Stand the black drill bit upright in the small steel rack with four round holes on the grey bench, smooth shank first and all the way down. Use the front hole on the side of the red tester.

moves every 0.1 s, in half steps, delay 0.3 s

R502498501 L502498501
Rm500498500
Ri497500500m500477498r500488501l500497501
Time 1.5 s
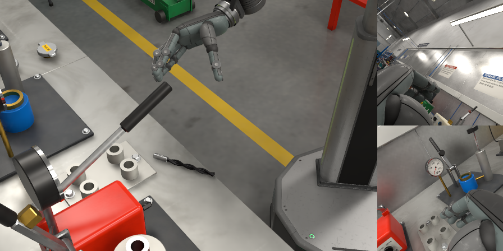C544 R496667470488548413401503515114t518487647i525624648m505625649r485625645l467623622e515637596 L709664372434497425431543559114t518513647i525376648m505376649r485375645l467377622e738682510

Ri495500500m500448482r500451492l502474508
R503498504i494500499m502436454r502430465l507437495
Rm503453449r503440437l509428462
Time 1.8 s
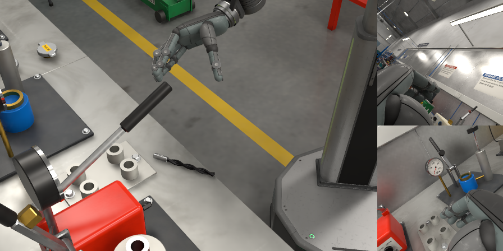C544 R496667470488548413401503515114t518487647i525624648m505623649r485625645l467623622e515637595 L709664372434497425432543559114t518513647i525376648m505376649r485375645l467377622e738682510

Rm502480464r503472444l506453446
Rl502486457
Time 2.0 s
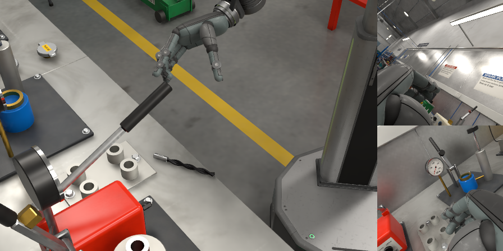C544 R495667470488548413401503515099t518487647i521623648m504585639r485591642l468607628e515637595 L709664372434497425432543559114t518513647i525376648m505376649r485375645l467377622e738682510

Rm500499492l499502481
Ri499501500m500500494l500501493
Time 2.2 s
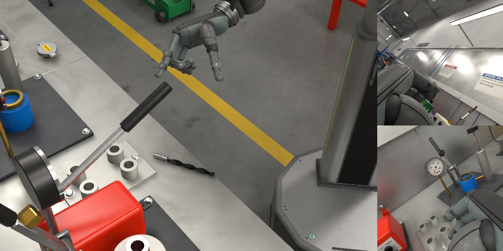C544 R496667470488548413401503515082t518487647i519619649m507554601r488548596l474549603e515637596 L709664372434497425432543559114t518513647i525376648m505376649r485375645l467377622e738682510

R501500498504496502500t500503501i499498500l501501496
R502504492506490505500t500507501i500494500l501500498
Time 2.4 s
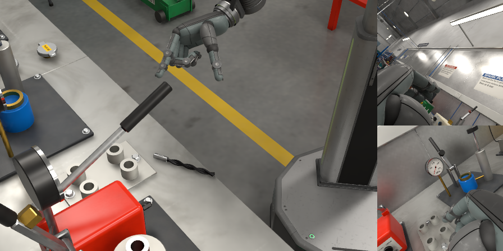C544 R496667470488548413401503515081t518487647i519619649m507552594r488547580l474545576e515637596 L709664372434497425432543559114t518513647i525376648m505376649r485375645l467377622e738682510

R502510483513482509500t500510501i500491500
R503518477519474512500t500511500i500490499
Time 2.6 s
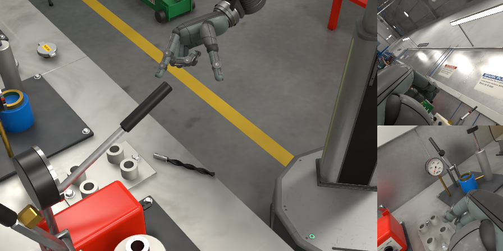C544 R496667470488548413401503515081t518487647i518619649m507552589r488547579l474546572e515637596 L709664372434497425432543559114t518513647i525376648m505376649r485375645l467377622e738682510

R502522470524468515500t500510500i500490500
R504526466527464517500t500510500i500490498
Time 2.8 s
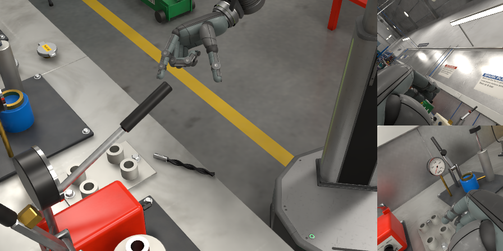C544 R496668469490550414401501512073t518492648i518614650m507552588r488547579l475546571e514636595 L709664372434497425432543559114t518513647i525376648m505376649r485375645l467377622e738682510

R505526464529462517500t500510499i500490492
R505528464531462518500t500510495i500490486
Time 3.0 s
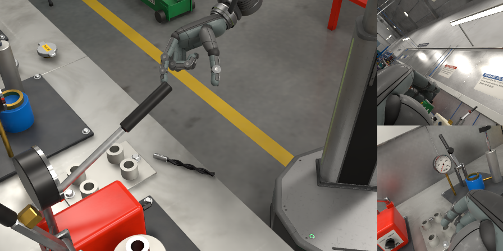C544 R496669468494554416400498506063t518499648i518607649m507552588r488547579l475546571e513636594 L709664372434497425432543559114t518513647i525376648m505376649r485375645l467377622e738682510

R505528464531462518500t500511488i501491483
R505528464531462518500t500511483i501491488
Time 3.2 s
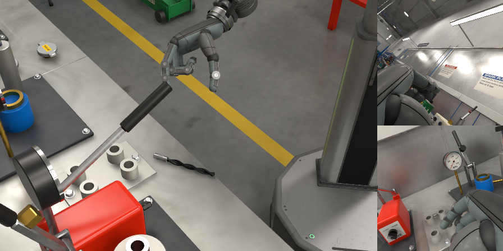C544 R496672465499560420400493496053t518505648i518600648m507552588r488547579l475546571e510634593 L709664372434497425432543559114t518513647i525376648m505376649r485375645l467377622e738682510

R506528463531460518500t501508485i501496494
R508528463531460518500t501505491i501496499
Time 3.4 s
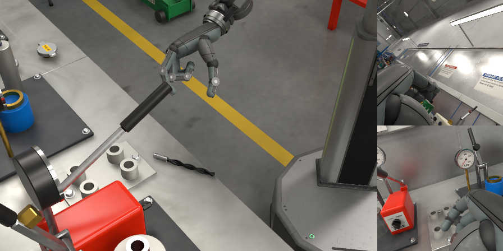C544 R497675462504566425402489485042t518513645i518593638m507552588r488547579l475546571e507633590 L709664372434497425432543559114t518513647i525376648m505376649r485375645l467377622e738682510

R508528463531460518500t501505497
R508530463530462516500
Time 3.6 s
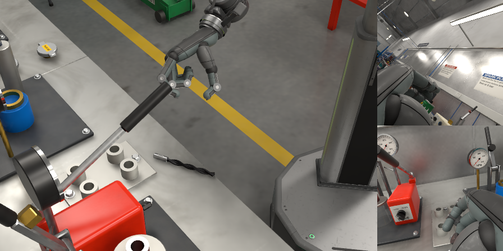C544 R497677459508572431404486474032t519520634i519587630m507552588r488547579l475546571e504632588 L709664372434497425432543559114t518513647i525376648m505376649r485375645l467377622e738682510

R508530463529462517500
R508530463529460517500t499498501i500499499
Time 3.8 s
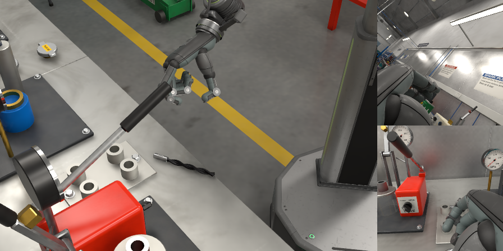C544 R498680457511578439409484463028t520523628i520586629m507552588r488547579l475546571e502631584 L709664372434497425432543559114t518513647i525376648m505376649r485375645l467377622e738682510

R508530463531460518500t500501499i500496499m500500499r500501498l500500499
R508532463531460518500t500501499i499500500m501500500r500501500l501500500
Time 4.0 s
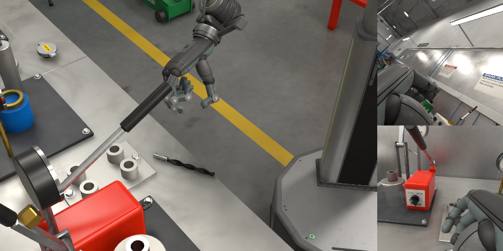C544 R498683454513583446413484453025t520526628i520585630m507552588r488547579l475546571e500632581 L709664372434497425432543559114t518513647i525376648m505376649r485375645l467377622e738682510

R508532463531460518500i500501500
R508534463531460518500m500500501
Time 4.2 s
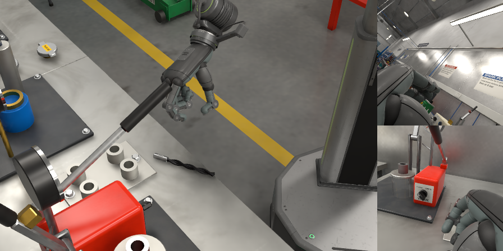C544 R499686452515588455420484443025t519525629i520584629m507552588r488547579l475546571e499633577 L709664372434497425432543559114t518513647i525376648m505376649r485375645l467377622e738682510

R507534465531460518500i500501500
R507534465529462517500
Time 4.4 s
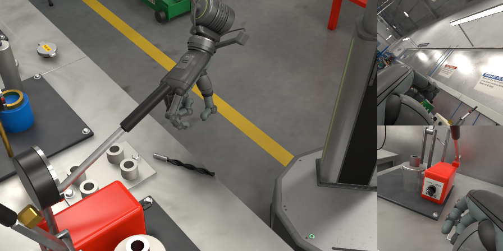C544 R499689449514592464427485433023t519527628i520583629m508552588r488548578l475546571e498635573 L709664372434497425432543559114t518513647i525376648m505376649r485375645l467377622e738682510

R506534467529462517500
R505534469527464517500
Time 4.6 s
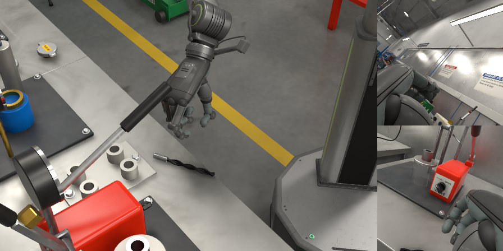C544 R500692447513595473435488425024t519527628i520584629m508552588r488548579l475546571e497638568 L709664372434497425432543559114t518513647i525376648m505376649r485375645l467377622e738682510

R506534471524468515500
R502534474520476510500
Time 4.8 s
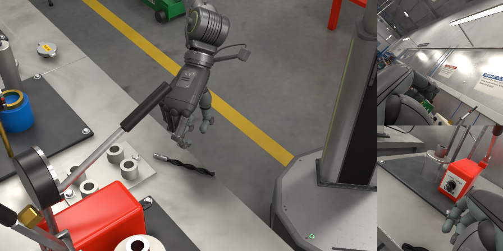C544 R500695444511598482444491418024t519527628i520585629m507552589r488548579l475546571e498641563 L709664372434497425432543559114t518513647i525376648m505376649r485375645l467377622e738682510

R500528482512484506500
R500518491
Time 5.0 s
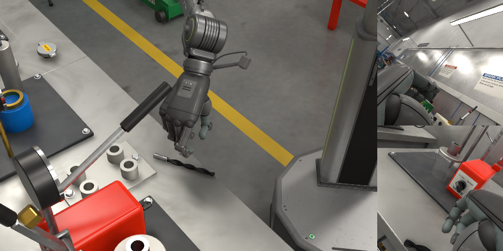C544 R500698442508599490452495412024t519527628i520585629m507552589r488548579l475546571e499645558 L709664372434497425431543559114t518513647i525376648m505376649r485375645l467377622e738682510

hold
hold
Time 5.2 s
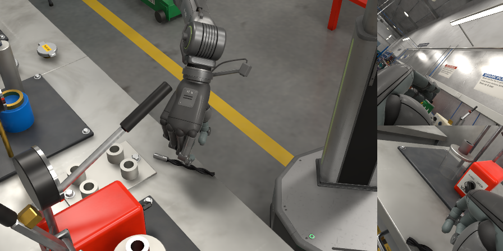C544 R500701440506600496458499409024t519527628i520585629m507552589r488548579l475546571e500648553 L709664372434497425431543559114t518513647i525376648m505376649r485375645l467377622e738682510

R502498501
hold
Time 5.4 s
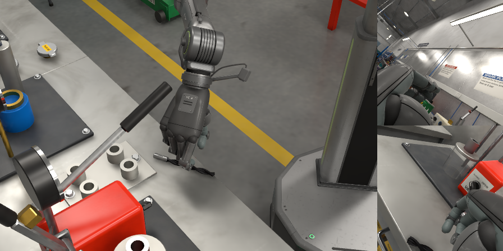C544 R500702439505600498460500408024t519527628i520585629m507552589r488548579l475546571e501650551 L709664372434497425432543559114t518513647i525376648m505376649r485375645l467377622e738682510

hold
hold
hold
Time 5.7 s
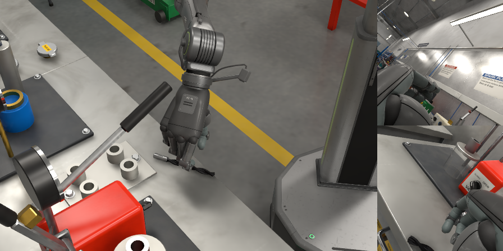C544 R500703439505600498461500408024t519527628i520585629m507552589r488548579l475546571e502650551 L709664372434497425432543559114t518513647i525376648m505376649r485375645l467377622e738682510

R503494504
hold
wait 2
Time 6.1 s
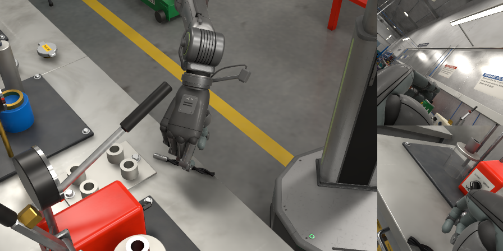C544 R500703439505600498460500408024t519527628i520585629m507552589r488548579l475546571e502651551 L709664372434497425432543559114t518513647i525376648m505376649r485375645l467377622e738682510

R504500502
R507508499t500503500i500497500
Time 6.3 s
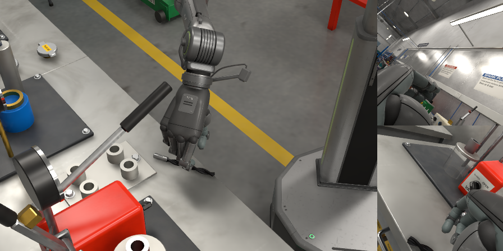C544 R500702439505600498460500408024t519527628i520585629m507552589r488548579l475546571e502650551 L709664372434497425432543559114t518513647i525376648m505376649r485375645l467377622e738682510

R513520496t501505500i501495500
R517534493499498502500
R518544491i501495500
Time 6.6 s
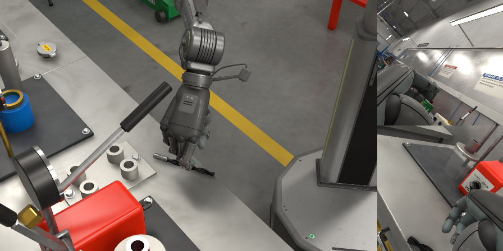C544 R500702439505600498460500408024t519527628i520585629m507552589r488548579l475546571e502650551 L709664372434497425432543559114t518513647i525376648m505376649r485375645l467377622e738682510

R515548492t500502500i500495500
R513546493
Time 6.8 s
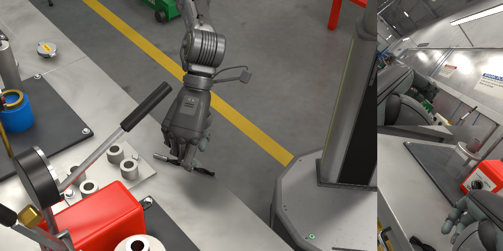C544 R501704439505600498460500408019t520530628i520581629m507552589r488548579l475546571e503652551 L709664372434497425432543559114t518513647i525376648m505376649r485375645l467377622e738682510

R508538497t500502500i500498500
R505530498t500503500
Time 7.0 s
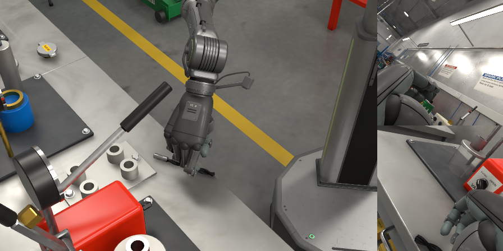C544 R502708438505600498461500408016t520532628i521579629m507552589r488548579l475546571e506655550 L709664372434497425432543559114t518513647i525376648m505376649r485375645l467377622e738682510

R504520502t500501499i500497499m500500499r500500499l500500499
R504510502500500500500t500499500i500499500m500500499l499500500
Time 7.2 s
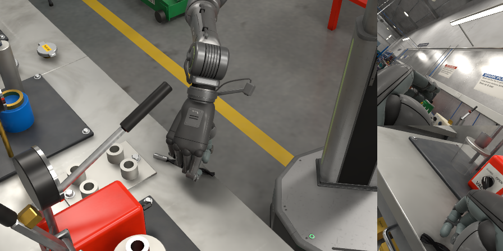C544 R503711438505600498461500408014t520533628i521576629m507552589r488548579l475546571e509658549 L709664372434497425432543559114t518513647i525376648m505376649r485375645l467377622e738682510

Rt500499500
R501504503t501503500i500498500m500500499r500500499l500500499
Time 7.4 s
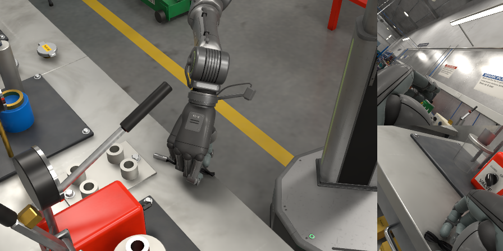C544 R503714437505600498461500408011t520535628i521576629m507552589r488548579l475546571e511660549 L709664372434497425432543559114t518513647i525376648m505376649r485375645l467377622e738682510

Rt501505499i501496499m500500496r500500496l501501497
Rt501506499i501495499
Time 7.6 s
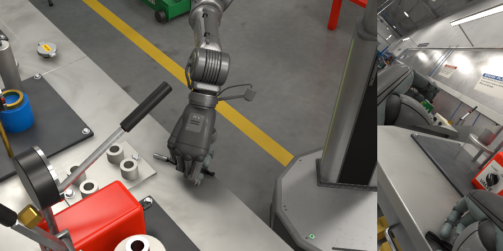C544 R503714437504600497462499408011t520535627i521575628m507552588r488548578l474546571e512660549 L709664372434497425431543559114t518513647i525376648m505376649r485375645l467377622e738682510

Rm500500496r500500496l501501497
Rt500503500i500497500m500500496r500500497l501501497 L501498503
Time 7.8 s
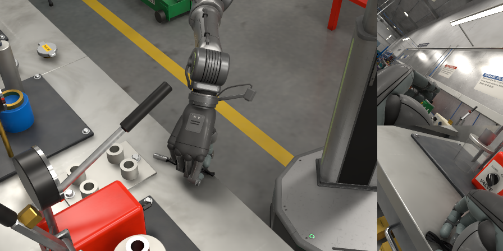C544 R503714437505600497462499408009t520536627i521574628m507552587r488548578l474546570e512660549 L709664372434497425431543559114t518513647i525376648m505376649r485375645l467377622e738682510

R500500504t500502500m500500496r500500497
Rt500502500i500497500m500500496r500501497l500501497
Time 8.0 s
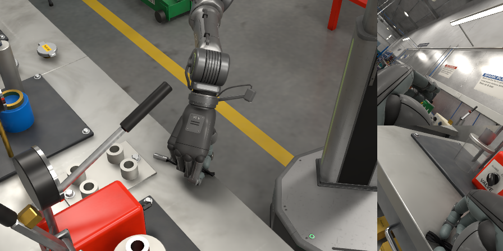C544 R503714437505600498461500408004t521540626i522571627m507552584r488548575l475547568e512660549 L709664372434497425431543559114t518513647i525376648m505376649r485375645l467377622e738682510

Rt500503500m500500496r500501497l500500497
Ri500497500r500501497l500500497
